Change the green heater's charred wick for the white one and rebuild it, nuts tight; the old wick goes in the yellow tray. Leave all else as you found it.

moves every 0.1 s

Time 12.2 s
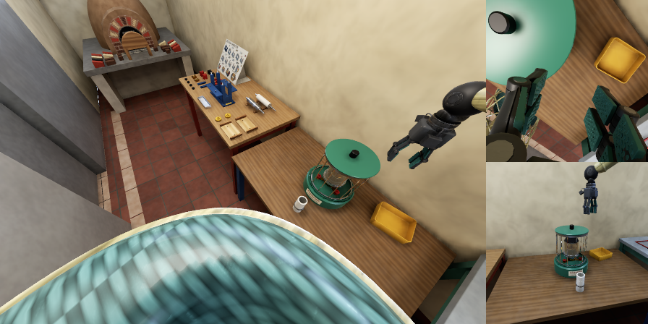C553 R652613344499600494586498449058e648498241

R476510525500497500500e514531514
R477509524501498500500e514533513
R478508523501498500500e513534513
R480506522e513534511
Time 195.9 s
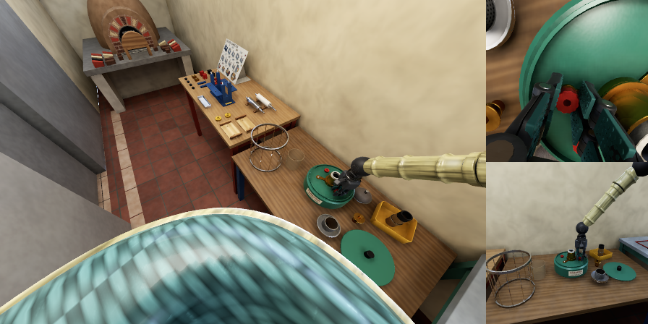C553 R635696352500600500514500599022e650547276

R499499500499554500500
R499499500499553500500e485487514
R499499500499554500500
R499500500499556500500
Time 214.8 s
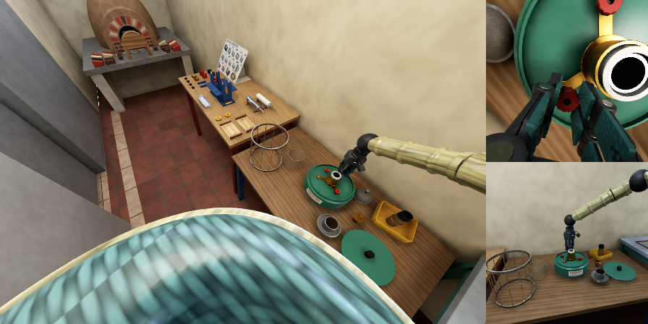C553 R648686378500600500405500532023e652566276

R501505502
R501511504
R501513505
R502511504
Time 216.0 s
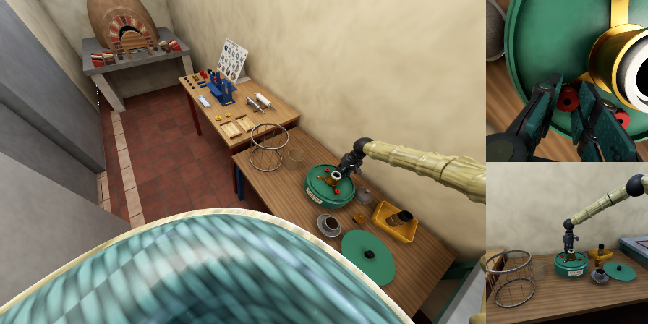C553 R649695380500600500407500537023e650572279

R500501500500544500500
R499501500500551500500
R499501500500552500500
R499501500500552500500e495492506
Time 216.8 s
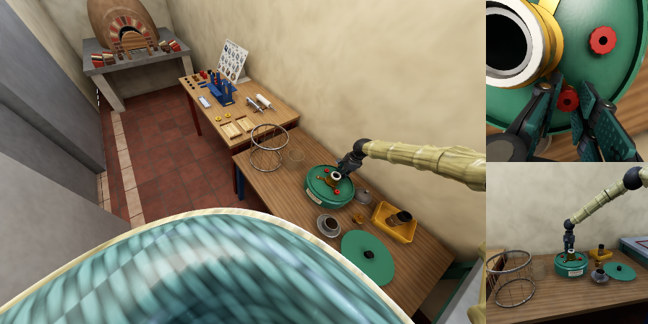C553 R650696380500600500536500593023e645565285

R499502500500553500500
R500502500500554500500e490492511
R500502501499554500500
R500502501500555500500e489491510
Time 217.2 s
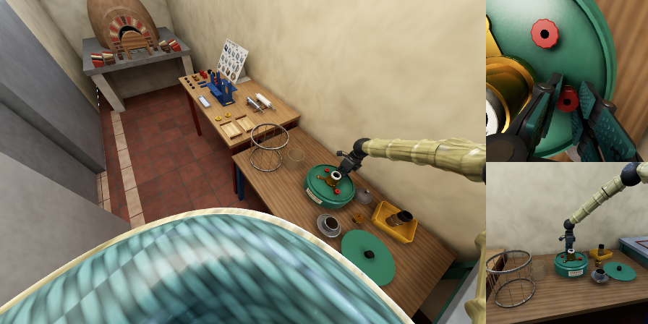C553 R650695380500600500593500537023e641559290

R500502501500555500500
R500502500500555500500
R500502500500555500500
R500502501499557500500e484493513
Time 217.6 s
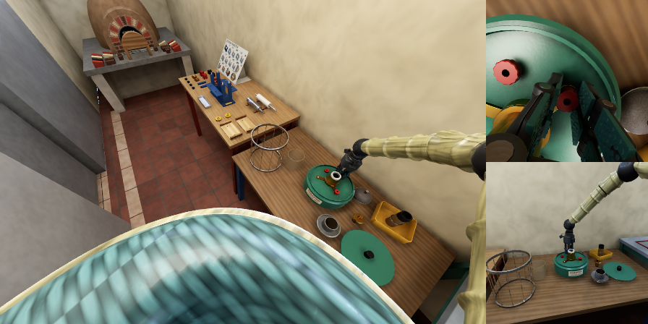C553 R649696380500600500589500455023e635555295

R500502500499557500500
R500502500500558500500
R500502500500558500500
R500502500500557500500e482494513
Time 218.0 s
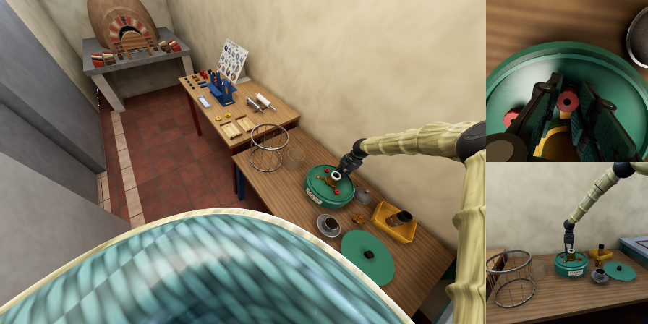C553 R649695380500600500523500403023e627551300

R501502500500557500500
R501502500500558500500
R501502500500558500500e479498514
R500502500499558500500
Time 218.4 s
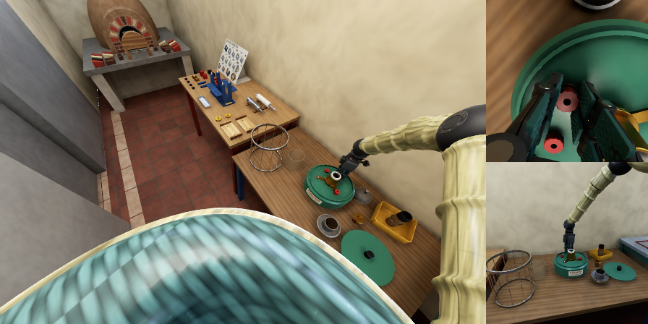C553 R650695380500600500440500420023e618549306

R501502499499557500500
R501502499499554500500e480501512
R501502499499535500500
R500502499500513500500
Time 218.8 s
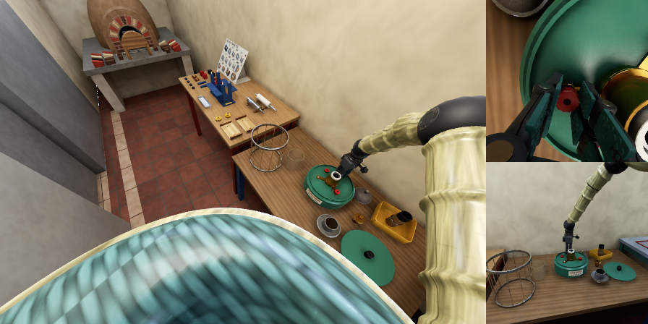C553 R650695380500600501404500472023e610548310

hold
hold
R501502499499475500510
R502501498499450500500
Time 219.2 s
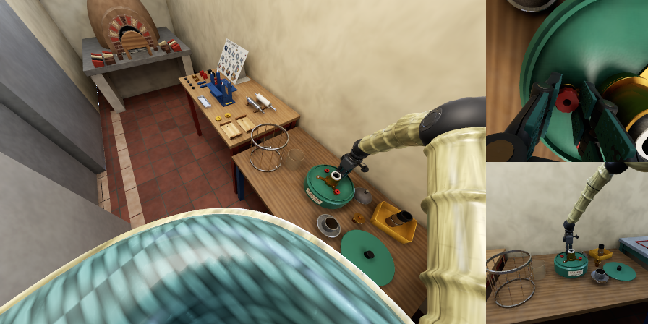C553 R650696379500600500414500449032e611548310

R504500498500440500500e526502485
R504499499501440500500e528503483
R503499501500441500500e525507485
R501500503500442500500
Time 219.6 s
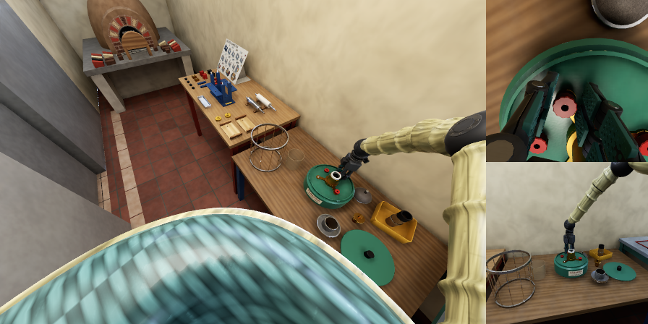C553 R651696380500600500487500401033e622550304

R500500504500441500500
R499500503500442501500
R498499503500441501500
R498500502500441500500e518511487
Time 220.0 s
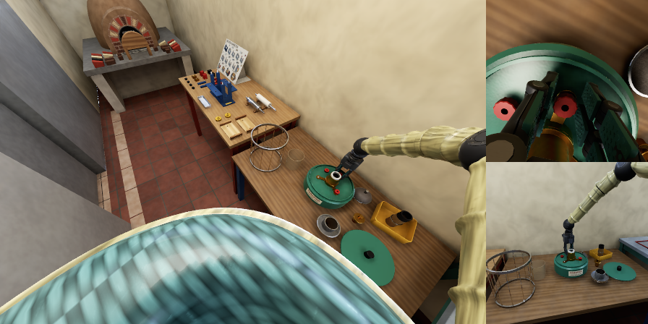C553 R650696381500600500569500428033e630554298

R497500502501443500500
R497500501501444500500
R497500500500444500500
R496500498500444500500e515510487
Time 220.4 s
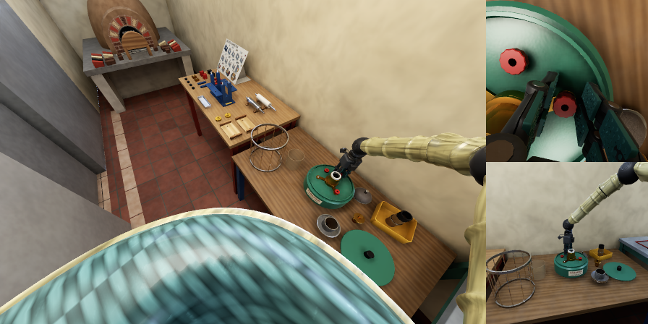C553 R649696381500600500600500506033e636558293

R499500496500445500500e516510486
R501500494500446500500e517510484
R503499496500447500500e517512483
R504500498500448501500e514514485
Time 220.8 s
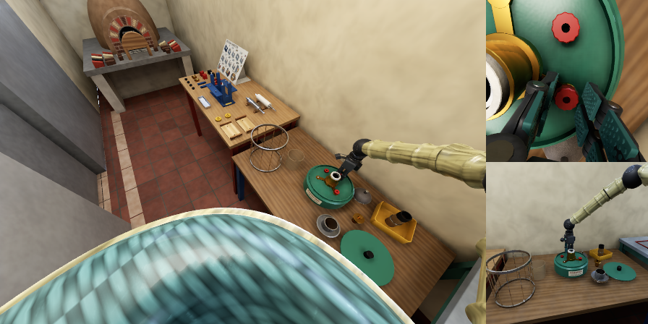C553 R650696379500600500564500577033e643563287

R503501499500448501500e511514488
R502500501500449500500
R501498503501449500500
R497500502500448500500e506510494
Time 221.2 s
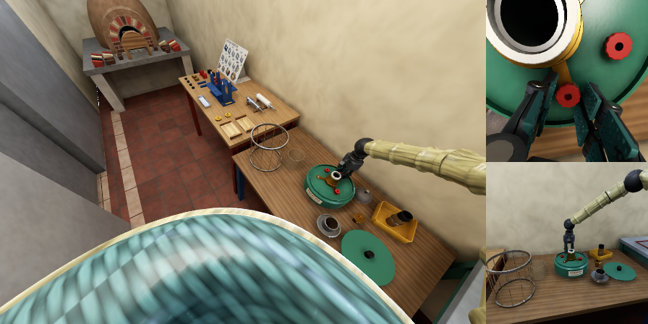C553 R651695380500600500491500600033e647567283

R494500500500449500500
R495500500500465500500
R497501500500488500482
R499500500500515500500
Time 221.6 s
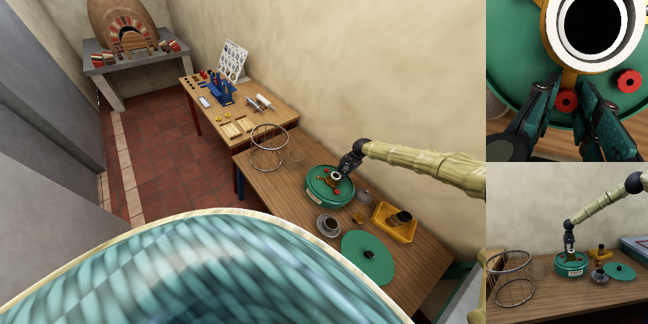C553 R649696380500600500455500589023e648570282

R500500500500538500500
R500500501500550500500
R500500501500553500500
R500500501500554500500
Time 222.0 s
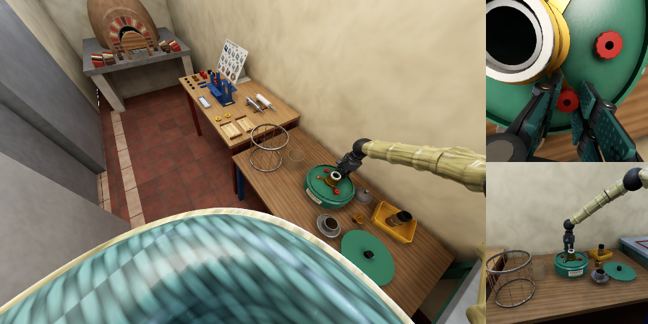C553 R649696380500600500527500596023e645566285

R500500500500554499500
R500500500500554499500e491488508
R500500501500554500500
R500500501500554500500
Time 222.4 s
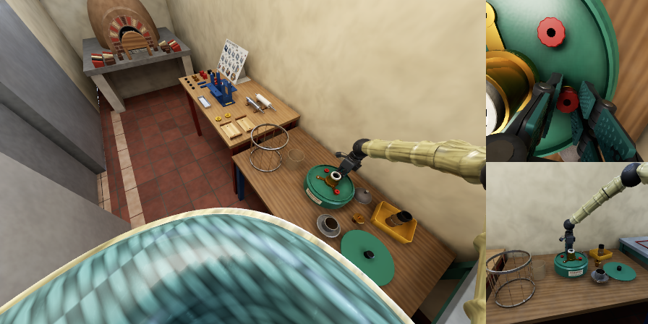C553 R649696380500600500589500546023e641561289

R500500501500554499500
R500500501499556500500e486489511
R500500500500556500500
R500500500500556500500e486491512
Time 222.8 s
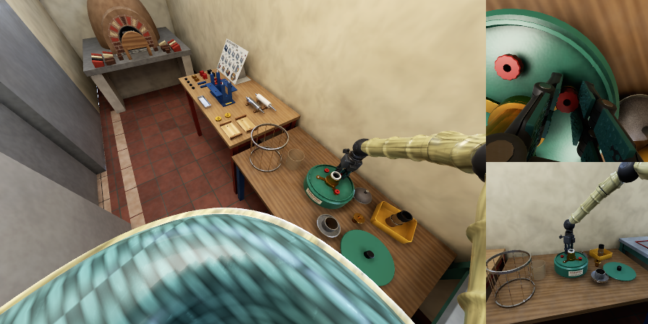C553 R649696380500600500593500464023e635556294

R500500500499557500500
R500500500499558500500
R500500500499558500500e481492514
R500500500499558500500
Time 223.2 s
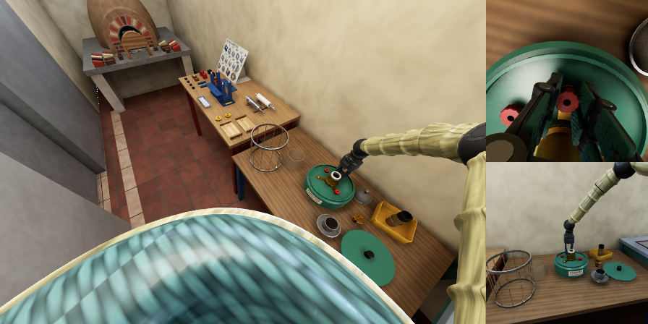C553 R649696380500600500531501405023e627551300

R500500500499558500500
R500501500499559500500e478495514
R500501500499559500500
R500501500499558500500
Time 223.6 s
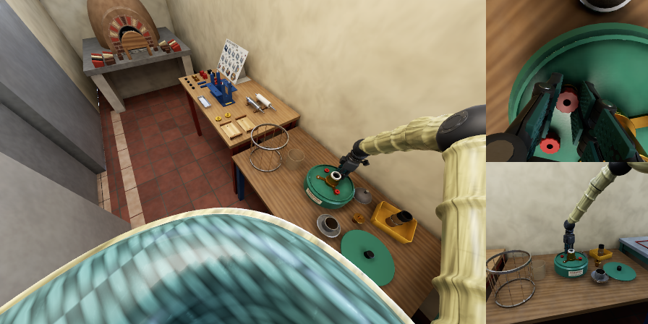C553 R649696380500600501445500416023e618549306

R500501500499559500500e477499514
R500501500499558500500
R500501500499541500500
R500501500499518500500
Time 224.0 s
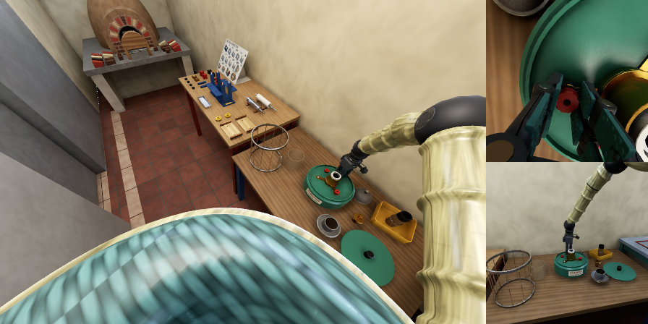C553 R649696380500600501404500471023e609548311

hold
hold
R501501499499474500510e513502493
R502501498499449500500
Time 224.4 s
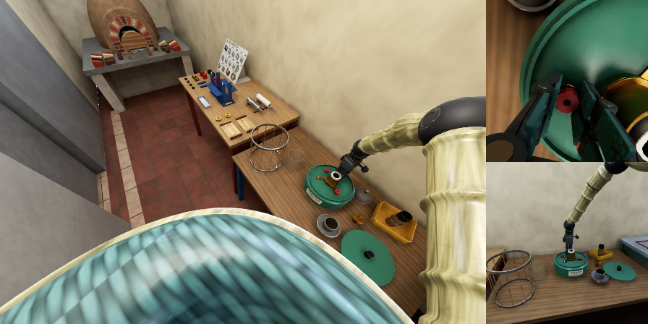C553 R650696379500600500414500449031e611548310

R504500498499441500500
R505499499500441500500
R503499501500441500500e526507485
R500500503500441500500
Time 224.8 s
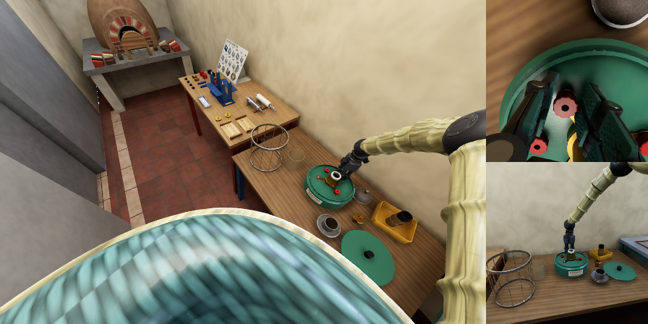C553 R651696379500600500487500401033e621550304

R500500504500441501500
R499500503500441501500
R498500503500442500500e519511487
R497500503500441500500
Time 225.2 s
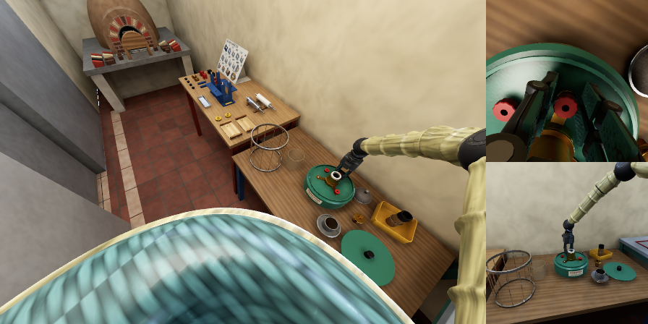C553 R650696381500600499569499427033e629554298

R497499502501442500500
R497499501501443500500
R496500500500444500500
R497500498500444500500e517511486
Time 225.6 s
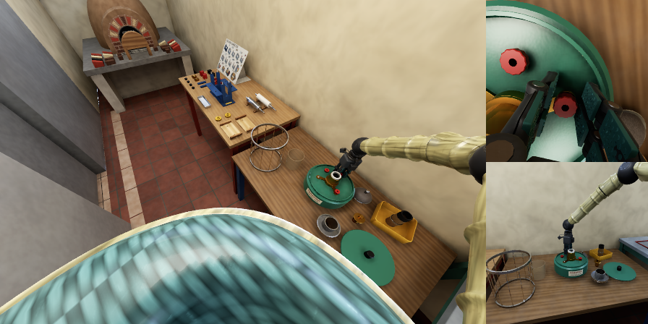C553 R649696381501600500600500506033e635558294

R499500496500446501500
R502500494500446501500
R503501495500447500500e516514485
R504499498501448500500e516515485
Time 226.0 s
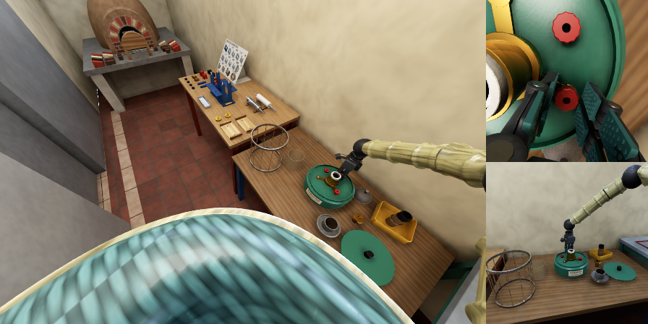C553 R650696379500600500564500577033e643563287

R503500500500449500500
R502499502500449500500
R500499503500449500500e507512493
R497500501501448500500
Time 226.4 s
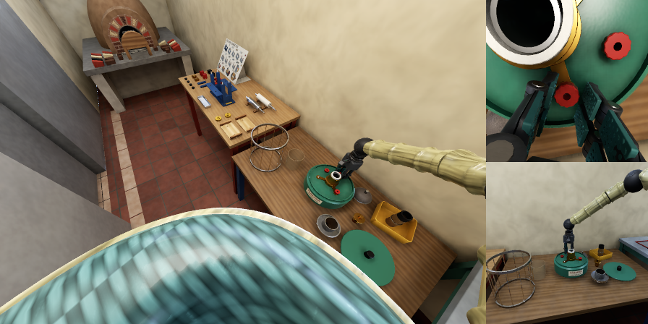C553 R651696380500600500491500600033e647568283

R494501499501448500500
R495500500500465500500
R498500500500488500482
R499500500500515500500
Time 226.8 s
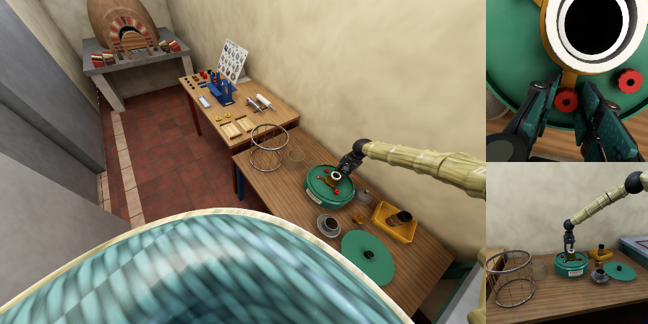C553 R650696379500600500455500589024e648570282

R500500500500538500500
R499499501500550500500
R499500501500553500500
R500500501500554500500
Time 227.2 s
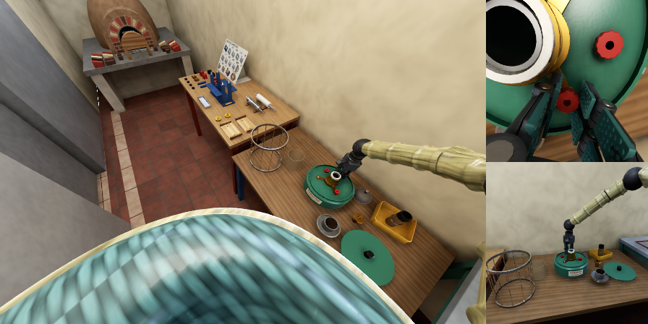C553 R649696380500600500527500596023e645565285

R500500501500554500500e491489508
R500500501500554500500
R500500501499554500500
R500500501499554500500e488490510
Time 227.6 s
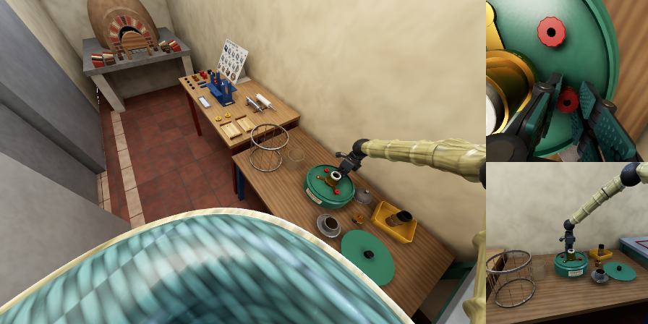C553 R649696380500600500589500546023e640560290

R500500501499554500500
R500500501499556500500
R500500501500557500500e486491512
R500500501500556500500
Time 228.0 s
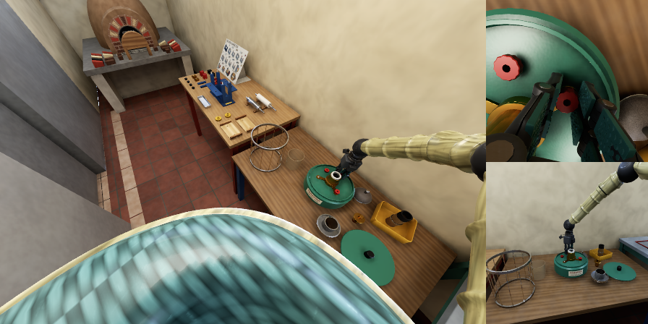C553 R649696380500600500593500464023e635555294

R500500500500557500500
R500500500500559500500
R500500501499558500500e482494513
R500500500500559500500
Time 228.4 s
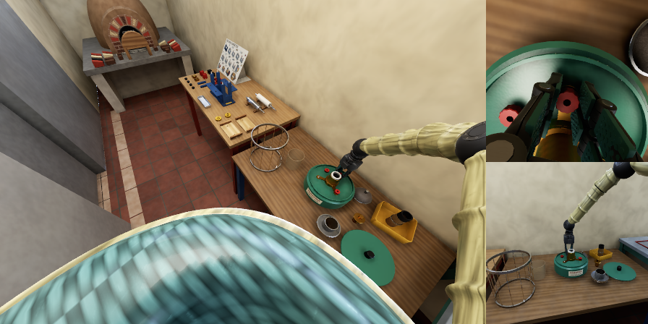C553 R649696380500600500531500405023e627551300

R500500500500559500500
R500500500500559500500
R500500500500558500500e480496513
R500500500499559500500
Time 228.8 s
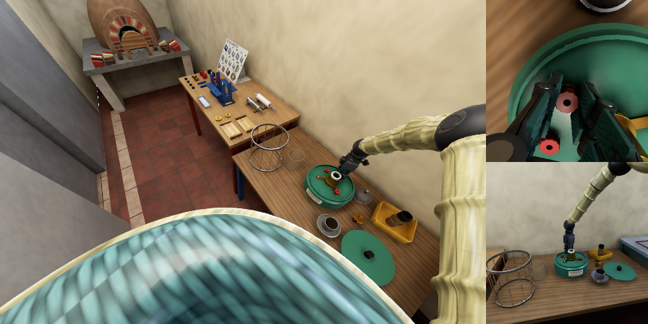C553 R649696380500600500445500416023e617549306

R500500500499559500500
R500500500499558500500
R500500500499541500500
R500500500499517500500
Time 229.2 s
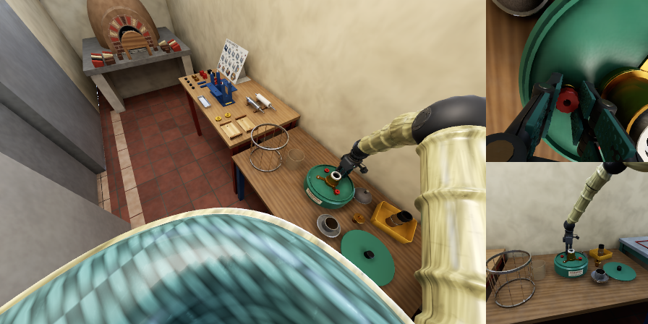C553 R649696380500600501404500472023e608548311

hold
hold
R501500499499474500510e515501492
R501500499500449500500
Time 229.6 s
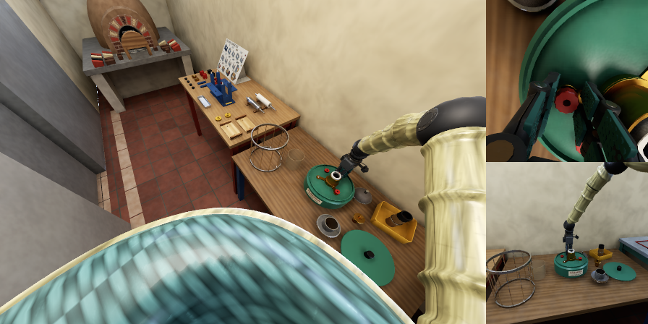C553 R650696379500600500414500449033e610549310

R504500498500441500500
R505500498500441500500
R503500501500441500500
R500500503500442500500
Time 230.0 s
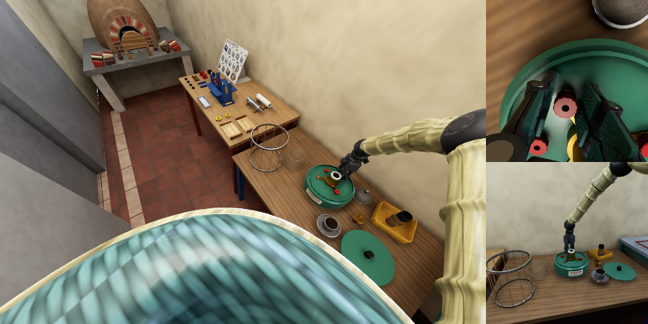C553 R651696380500600500487500401033e620550304

R499500504500441500500e522509486
R499499504500441500500
R499500502500442501500
R497500502500442501500
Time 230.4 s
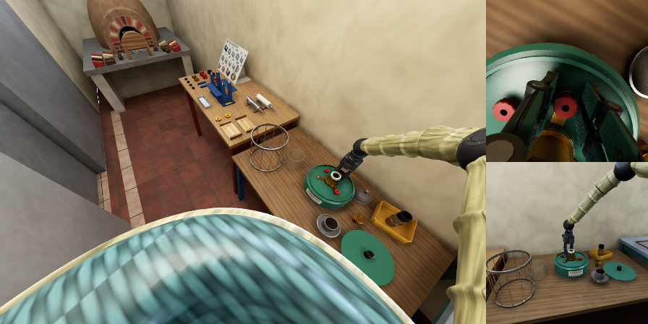C553 R651697381500600500569500428033e629554299

R497499503500443500500e515509488
R497499502500443500500
R497501499500444500500
R497500497501444500500e516508487
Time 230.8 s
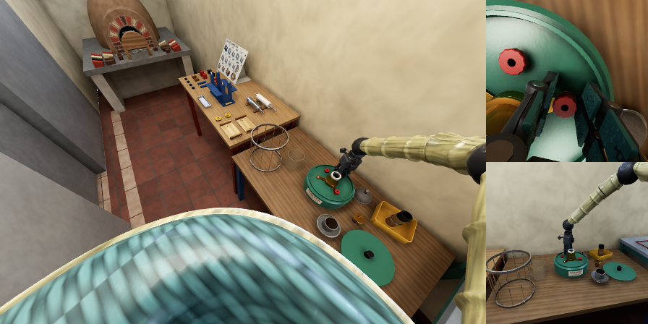C553 R649696381500600500600500505033e635558294

R499499496501445500500
R501500495500446500500
R502500496500447500500e517514485
R503500498500448501500e517517484
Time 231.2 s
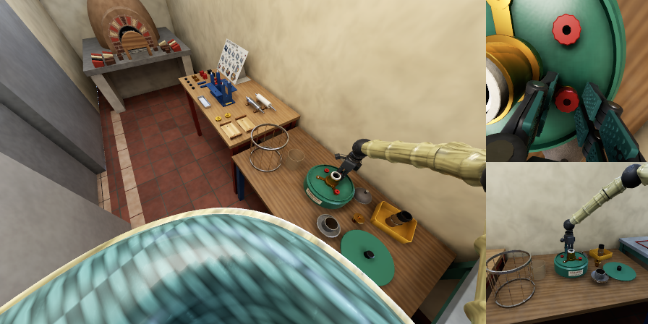C553 R650696379500600500564500577033e642563288

R505500499500449500500
R503501501500449500500e508513491
R500499503500449500500
R496500501500449500500
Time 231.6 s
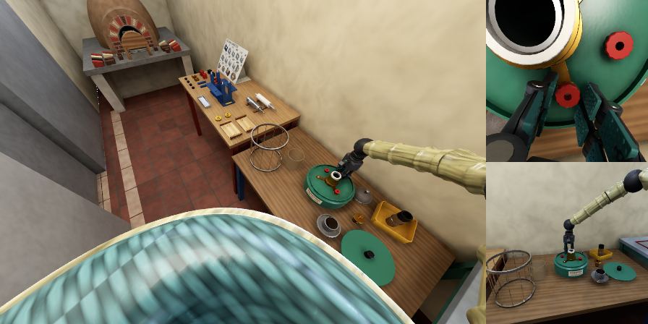C553 R651696380500600500491500600033e646567284

R494500500500448500500
R495500500501465500500e506506495
R498499500501488500482e504504496
R500500500500515500500e497494505
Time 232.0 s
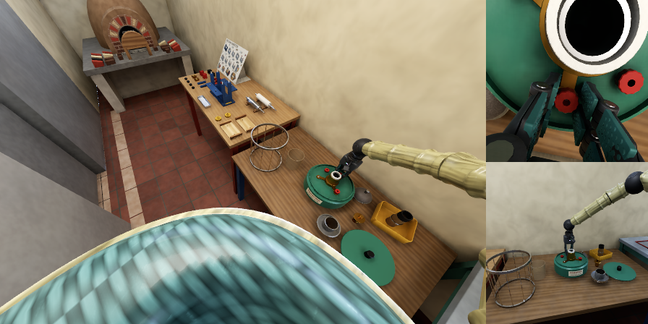C553 R649696380500600500455500589025e648570282

R500500500500538500500
R499500501500550500500
R499500501500553500500
R500500501500554500500e492492509
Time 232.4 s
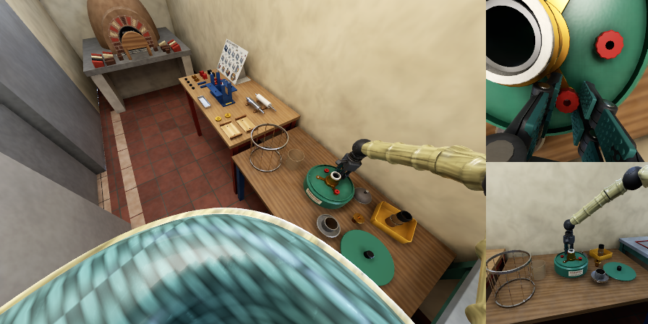C553 R649697380500600500527500596024e644565286

R500500501500554500500
R500500501500554500500
R500500501499554500500
R499500501499554500500e488491511
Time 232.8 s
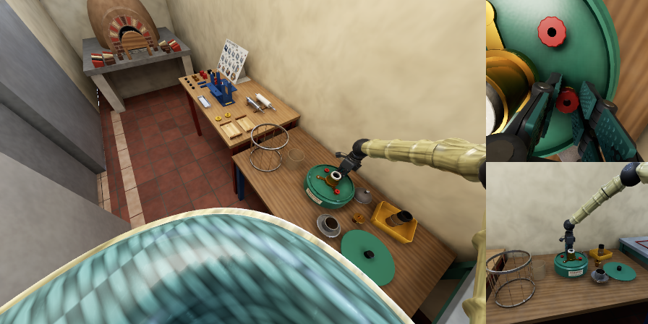C553 R649696380500600500588500547024e640560290

R499500501499556500500
R500500500500557500500
R500500500500556500500
R500500500499556500500e484490512
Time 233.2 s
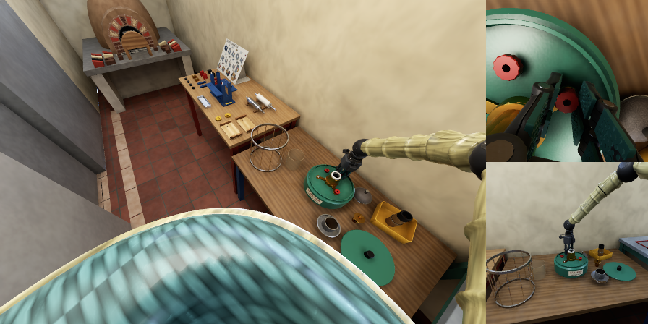C553 R650696380500600500593500464024e634555295

R499500501499557500500
R499500500500558500500e483492513
R499500500500559500500
R500500500499559500500
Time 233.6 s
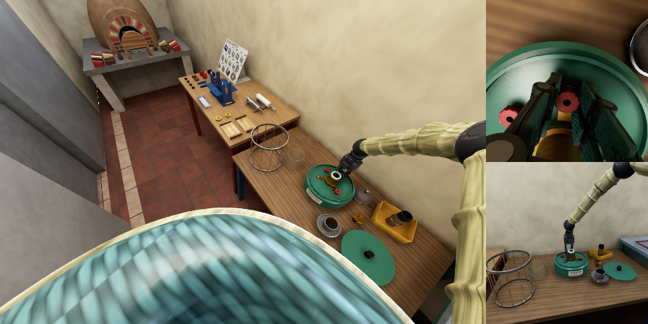C553 R649696380500600500531500405024e626551300

R500500500499559500500
R500500500499558499500e478495514
R500500500499554499500
R500500500500549500500
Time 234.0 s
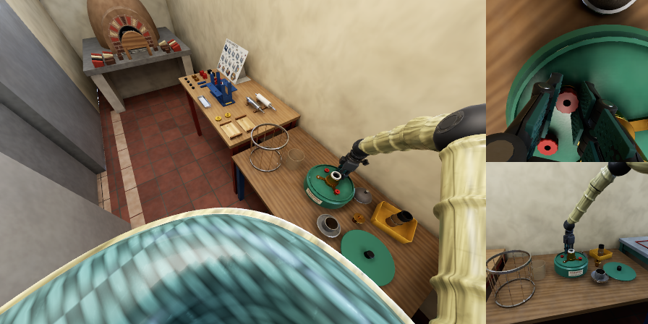C553 R649696380500600500450500413023e617549306

R500500500500542500500
R500500500499538499500
R500500500499534499500
R500500500500529500500
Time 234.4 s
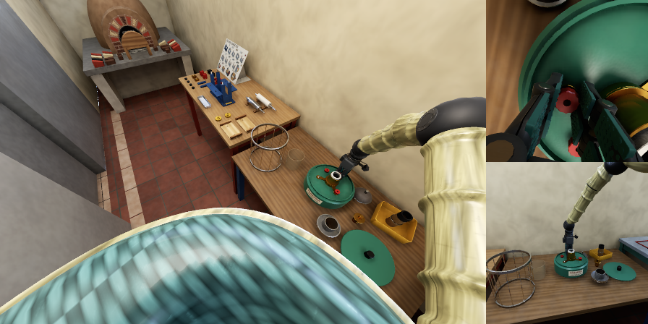C553 R649696380500600500413500450023e610549310

R500500500500520500500e496500502
hold
R500500500500504500500
hold
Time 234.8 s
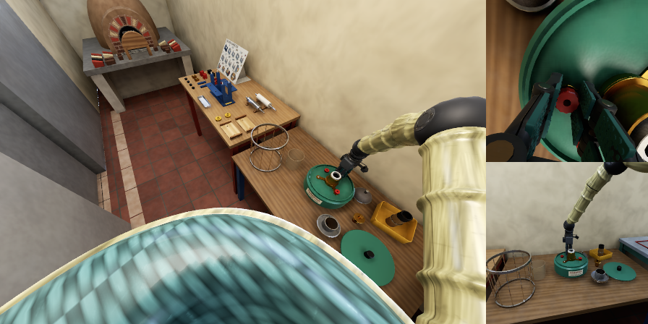C553 R649696380500600500409500459023e609549311

R500500500500503500510
R500500500500503500508
hold
hold
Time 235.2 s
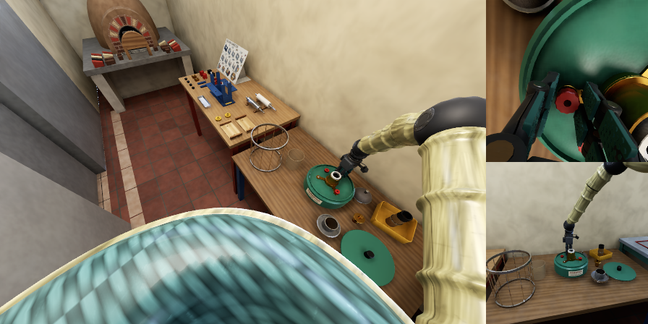C553 R649696380500600500408500462031e609549311

R499500500500500500500
R500493500
R500484500
R498480503500487500500
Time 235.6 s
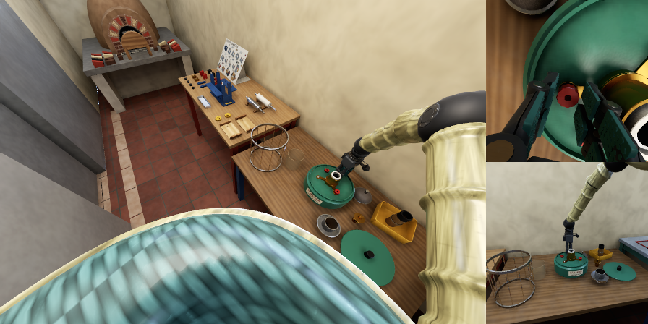C553 R649692380500600500409500459031e609546311

R494484507500469500500
R493490510500457500500
R493494512500451500500
R492496511500449500500
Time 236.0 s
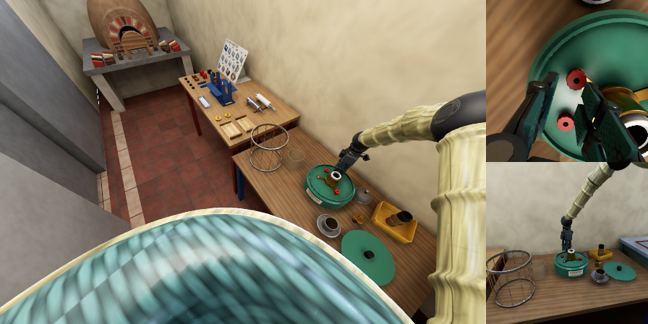C553 R646688384500600500453500412031e612544308

R489496509500449500500e516503491
R487496507500448501500e517504491
R487497506500449501500e513504493
R487498505500449500500e511503493
